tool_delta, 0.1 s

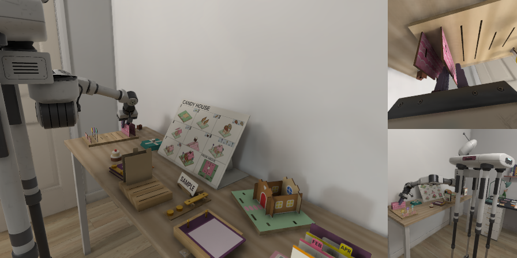R -414 410 1383, -32 85 43, -80 0 -60, 17. Base. Camera 1301, 1 29 96, 100 -4 0

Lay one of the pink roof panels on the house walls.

R500500500500500500483
